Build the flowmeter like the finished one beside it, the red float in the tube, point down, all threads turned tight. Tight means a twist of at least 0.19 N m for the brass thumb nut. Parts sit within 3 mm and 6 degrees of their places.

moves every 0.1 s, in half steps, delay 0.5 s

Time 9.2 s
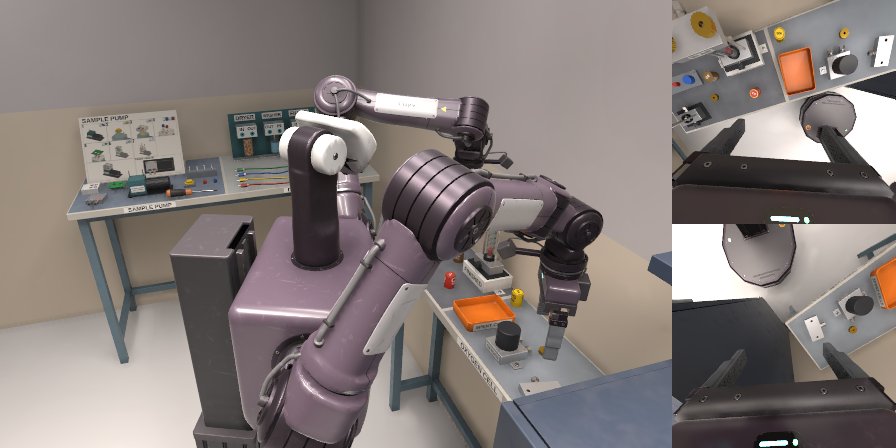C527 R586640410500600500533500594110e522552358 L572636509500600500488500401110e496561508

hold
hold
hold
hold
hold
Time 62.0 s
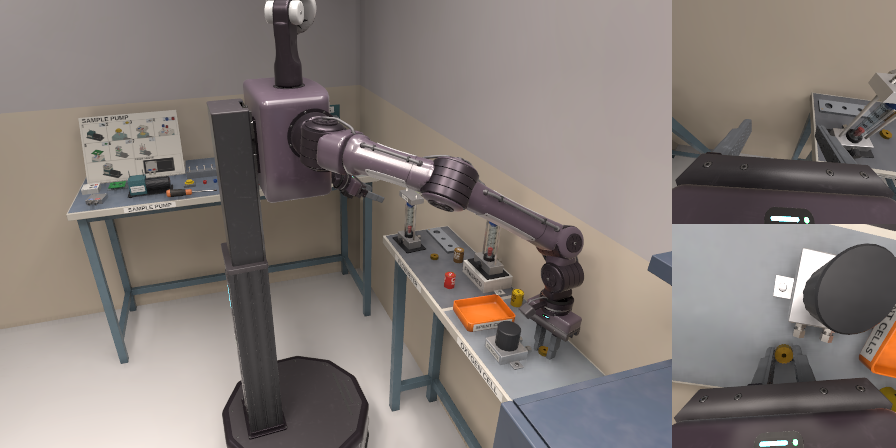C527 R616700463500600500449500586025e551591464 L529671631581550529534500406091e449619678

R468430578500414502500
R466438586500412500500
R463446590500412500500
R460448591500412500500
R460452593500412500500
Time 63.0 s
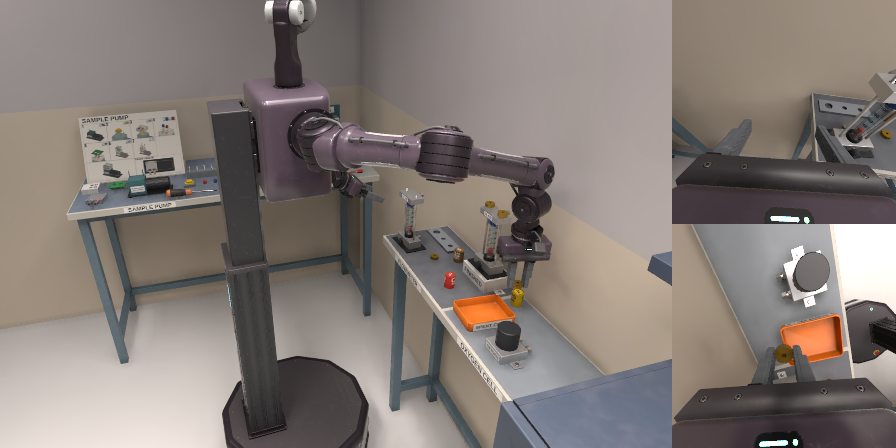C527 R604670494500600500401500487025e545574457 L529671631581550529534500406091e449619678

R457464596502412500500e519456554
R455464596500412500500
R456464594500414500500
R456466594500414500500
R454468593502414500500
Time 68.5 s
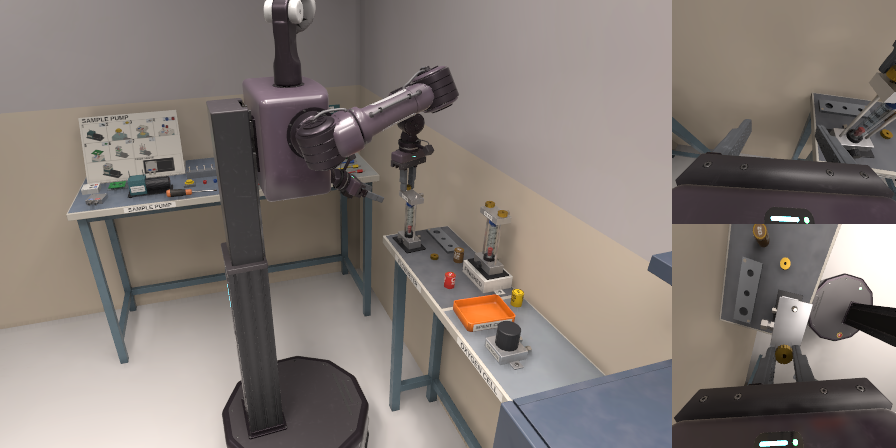C527 R551654603500600500415500448024e554560533 L529671632582550529534500406091e449618678

R499504498500604500500e509526498
R499504498500564500500
R499502498500514500500
R499498498502458500500
R499496496502414500500e491476504
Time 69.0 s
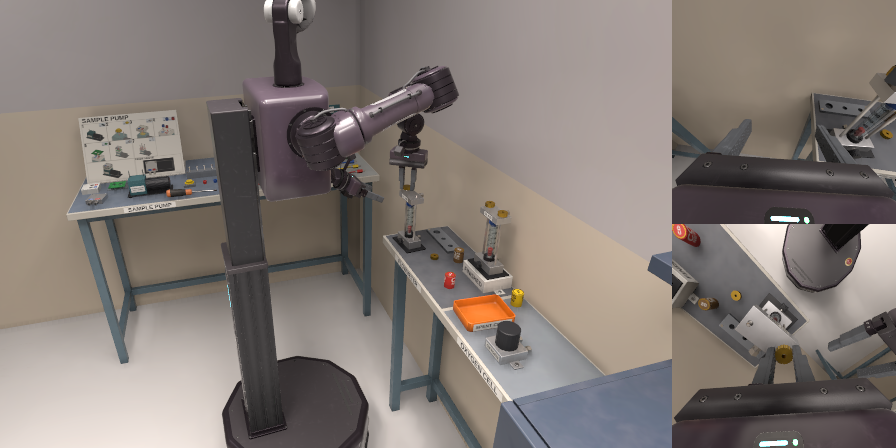C527 R551654603500600500413500549024e554560533 L529671632582550529534500406091e449618678

R499496496500396500500
R497496497500394500500
R499496498500394500500e485472511
R500498498500394500500
R499498498500394500500e481468512
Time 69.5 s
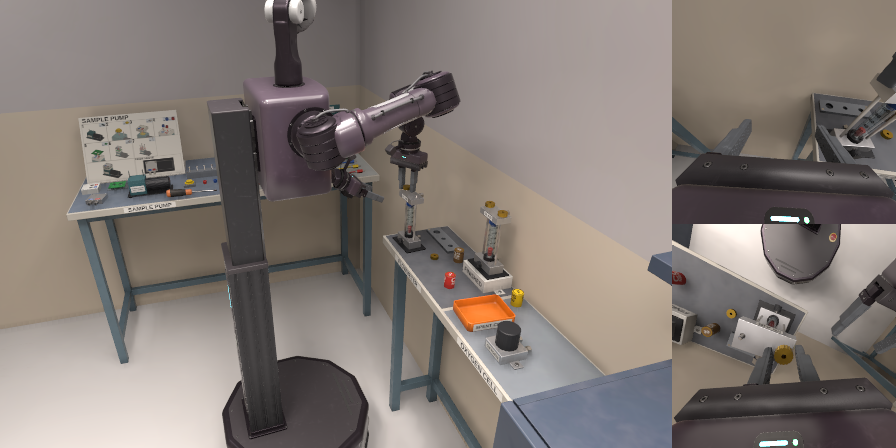C527 R552655603500600500421500561032e555563532 L529671632581550529534500406091e449618678

R497498497500392500500
R499498498500392500500
R499498498502394500500e479472511
R499498498502394500500
R499500496500394500500
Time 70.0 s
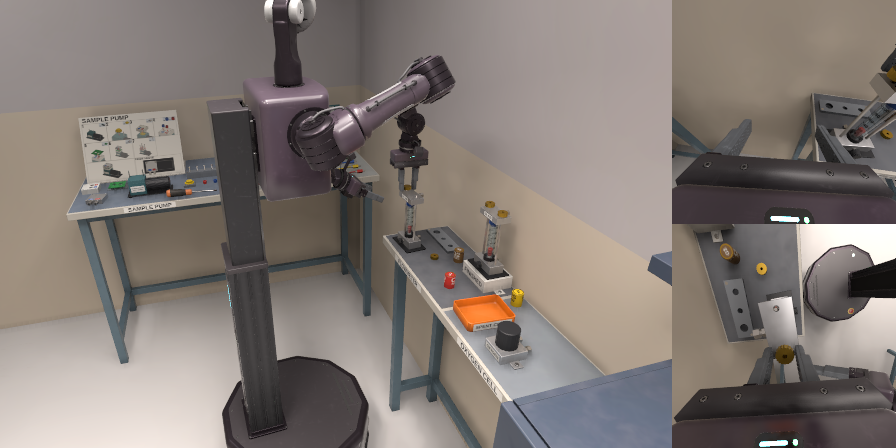C527 R552654603499600500406499465032e551555534 L529671632581550529534500406091e449618678

R499500498500394500500
R499498498500394500500e483486510
R499498498502394500500e495498503
R499498498502394500500e504506499
R499498496500394500500e506506500
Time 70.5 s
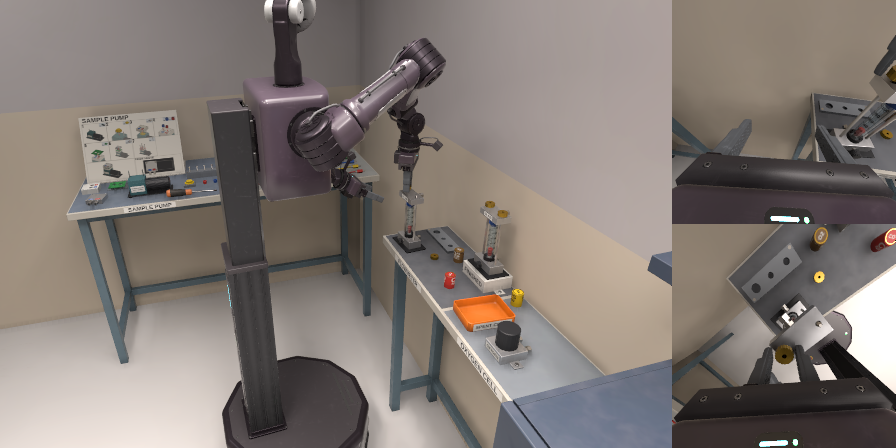C527 R551654603499600500481500402032e545546537 L529671632582550529534500406091e449618677

R499498498500394500500e501502502
R499500498500394500500e497500503
R499500498500392500500e500502502
R499498498500392500500e502504500
R499498498502400500489
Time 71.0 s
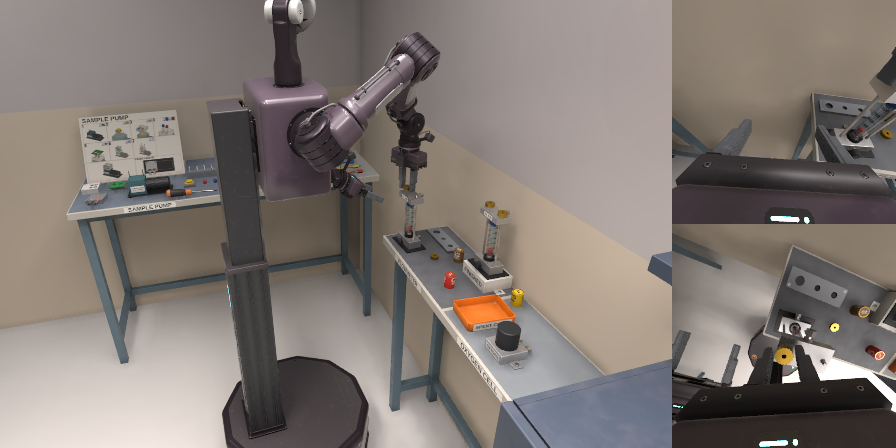C527 R552654603500600500573500432032e542543538 L529671632581550529534500406091e449619677

R499498498502438500500
R499498498500478500500e499502504
hold
R499500498500500500500
hold
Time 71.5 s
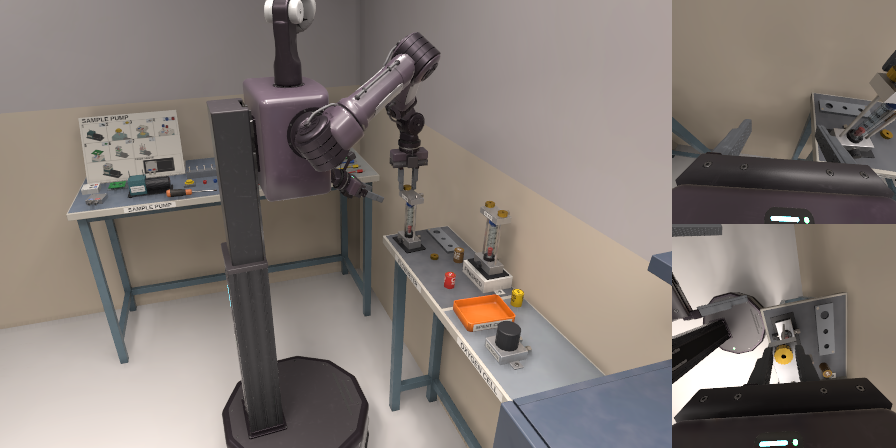C527 R552654603500600500596500526032e542543538 L529671632582550529534500406091e449618677

R499500498500500500495
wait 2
R499500498500546500500
R499502498500592500500
R499502498500606500500
R499504498500608500500
R499504498500608500500
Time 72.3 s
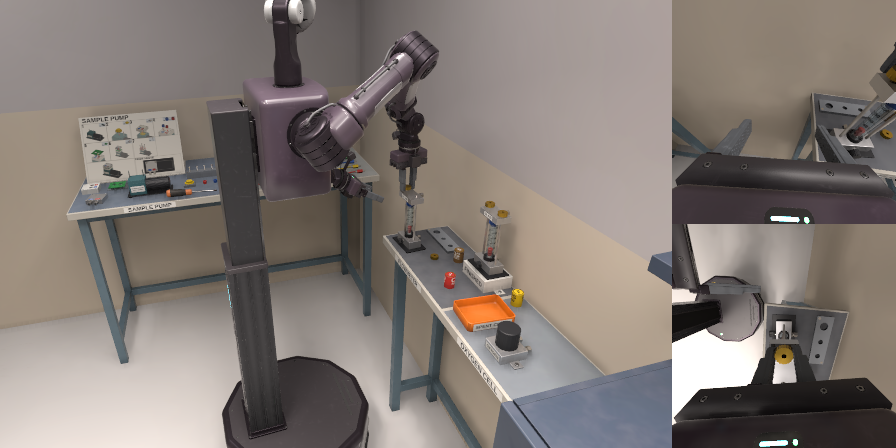C527 R551654603500600500590500544025e542542538 L529671632582550529534500406091e449618678

R499504498500608500500
R499504498500608500500e518530494
R499504498500608500500
R499504498500608500500
R499504498500608500500
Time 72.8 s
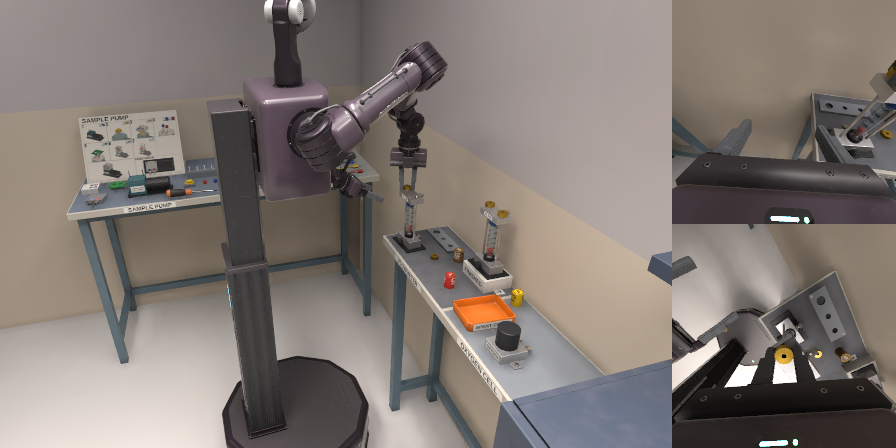C527 R551654603500600500596500471025e547549536 L529671632582550529534500406091e449618678

R499504498500608500500
R499504498500608500500e504512501
R499504498500608500500e499500504
R499502498500608500500e499502504
R499502498500608500500e502508500
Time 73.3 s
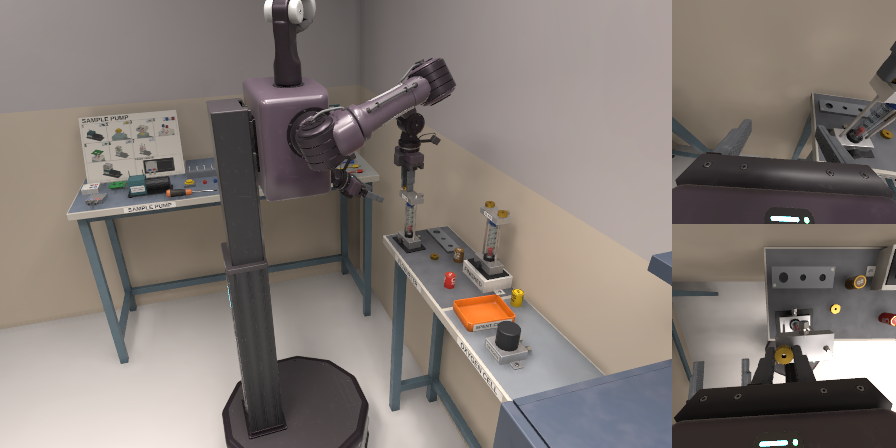C527 R551654603500600500526500403025e552557534 L529671632582550529534500406091e449618678

R499502498500608500500e499504504
R499502498500608500500e497498505
R499502498500608500500e499502504
R499502498500608500500e499500506
R499502498500608500510e501506504
